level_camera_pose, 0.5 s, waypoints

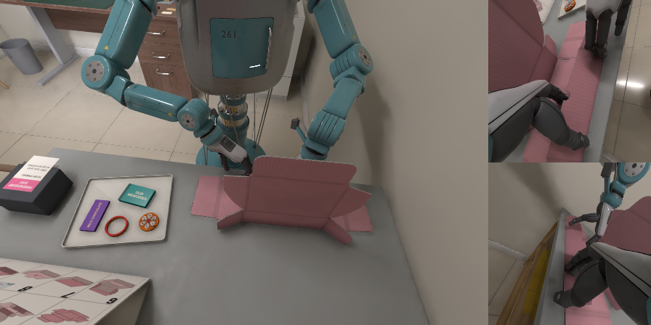R 4 568 432, 8 100 -4, 89 -9 -45, 47, tips 15 14 124, 21 80 126, 5 71 123. L 180 560 379, 24 93 28, 59 -37 71, 71, tips 15 -3 125, 18 -89 125, 4 -90 126. Base. Camera 1333, 4 77 63, 100 -5 0
R501642358508600496589491455047t500500500i500500500m500500500 L545640345524593528559463571071t500500500i500500500m500500500 B500500500

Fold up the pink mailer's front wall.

R515643360521597516583491445059i500501500m497523504 L546643346526591531559459569079t500502500i504494500m500496500
